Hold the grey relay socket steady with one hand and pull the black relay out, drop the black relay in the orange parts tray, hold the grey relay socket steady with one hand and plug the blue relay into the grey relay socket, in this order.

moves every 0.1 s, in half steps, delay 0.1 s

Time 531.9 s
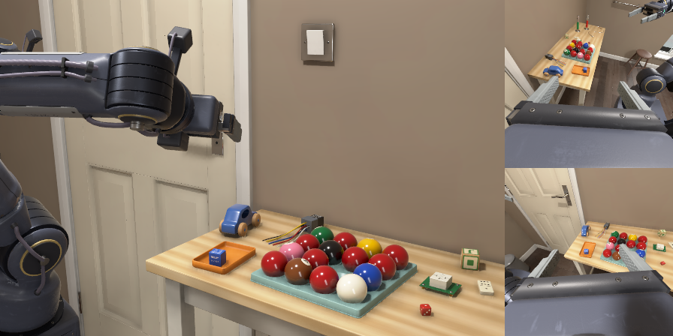C514 R482544461516539590598505480110e396521422 L401546567581539457455495411110e297511539

hold
B500497500
B499489500
R502500499 B498478500
B497467500
B496458500
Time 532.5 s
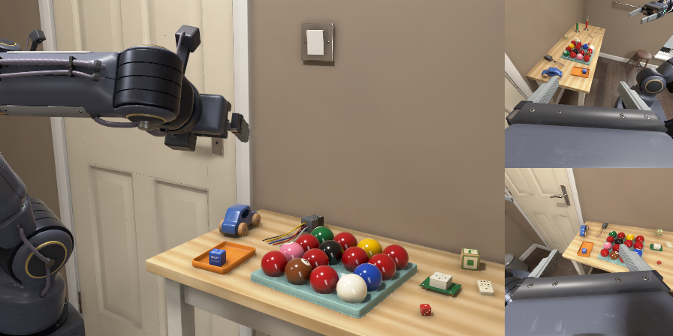C514 R487544457516539590598505480110e399521420 L405546563581539457455495411110e300511537

B495448500
B495441500
B495435499
B494433499
B494430500
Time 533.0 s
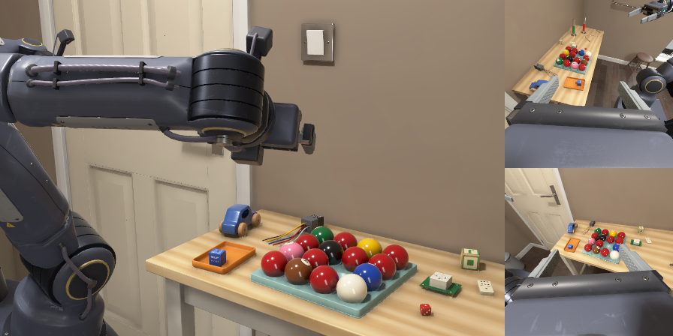C514 R510544438517539590598505480110e420521402 L428546544581539457455495411110e321511519

L499498498 B494432500
B495433500
B495437500
B495442500
B495448500
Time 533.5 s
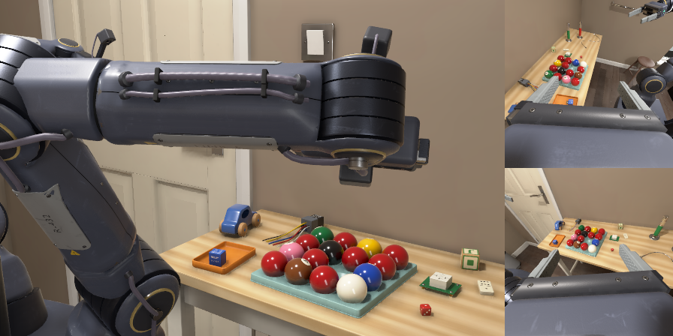C514 R537544416516539590598506480110e448521380 L455546522581539457455495411110e349511497

B496458500
B497469500
B498478499
B499489499
hold
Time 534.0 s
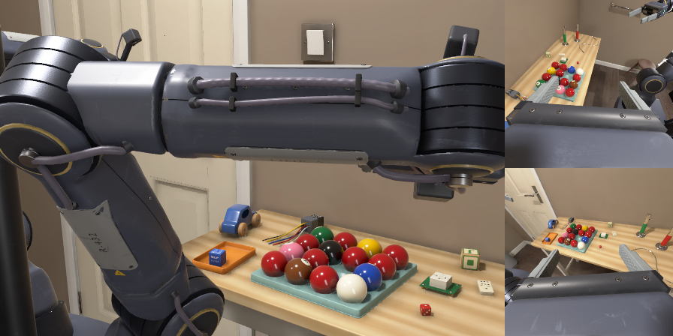C514 R550544404517539590598506480110e463521367 L469546510581540457455495411110e364511484

hold
hold
hold
hold
hold
